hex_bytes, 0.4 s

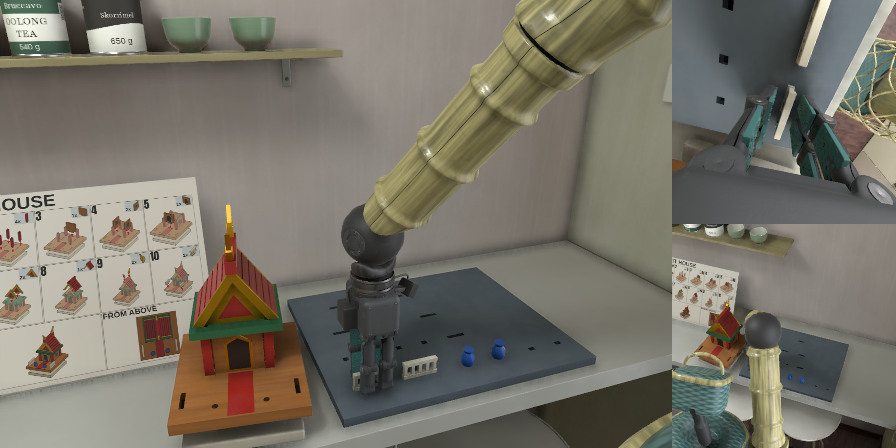R 47 492 637, 0 100 0, 32 0 -95, 29. Camera 535, -1 36 93, 100 2 0

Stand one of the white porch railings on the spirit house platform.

7FA80283D800800800BE2
